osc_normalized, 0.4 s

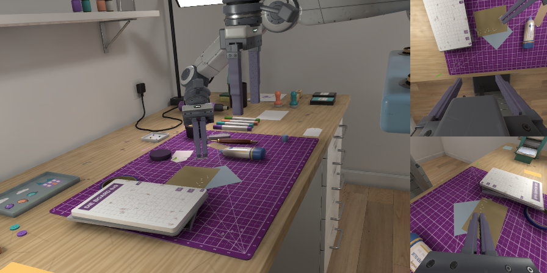R 759 33 58, -39 69 -62, 87 49 -1, 4. L 591 149 216, 0 0 -100, 0 -100 0, 80. Camera 357 762 367, 45 -84 -31, -89 -45 -8

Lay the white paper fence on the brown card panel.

[0.034, 0.111, -0.171, 0.000, 0.000, 0.000, 0.85, 0.000, 0.000, 0.000, 0.000, 0.000, 0.000, -1.00]
